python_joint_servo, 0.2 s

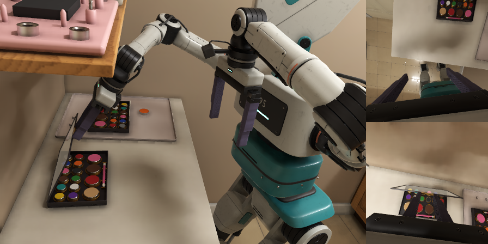R joints 116 30 -111 89 -97 73 73, 625 -182 179, 50 -12 -86, -23 -97 0, 40. L joints 126 25 -79 109 -50 101 -89, 291 64 293, 0 0 -100, 0 -100 0, 128. Torso joints 303. Base. Camera 713 643 683, -40 -78 -49, -91 40 11
right.servo_j([2.028, 0.529, -1.929, 1.554, -1.694, 1.276, 1.268])
right.gripper.move(0.040)
left.servo_j([2.199, 0.442, -1.387, 1.905, -0.870, 1.770, -1.550])
left.gripper.move(0.128)
torso.move(0.303)
base.move(0.000, 0.000, 0.000)

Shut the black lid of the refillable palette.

right.servo_j([2.024, 0.568, -1.948, 1.720, -1.706, 1.284, 1.394])
right.gripper.move(0.035)
left.servo_j([2.199, 0.442, -1.387, 1.905, -0.872, 1.770, -1.550])
